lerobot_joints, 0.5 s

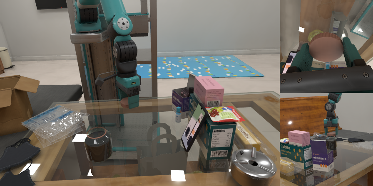R joints -31 60 94 0 26 -92, 648 154 153, -1 0 -100, -84 -55 1, 65. Torso joints 562. Camera 1289 256 477, -91 -9 -41, -7 100 -5
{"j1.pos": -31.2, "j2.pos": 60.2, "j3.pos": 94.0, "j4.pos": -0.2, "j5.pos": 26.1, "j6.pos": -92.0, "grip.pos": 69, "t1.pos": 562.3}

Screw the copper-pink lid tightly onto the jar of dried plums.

{"j1.pos": -18.6, "j2.pos": 66.2, "j3.pos": 77.9, "j4.pos": 0.2, "j5.pos": 36.1, "j6.pos": -117.3, "grip.pos": 58, "t1.pos": 562.3}
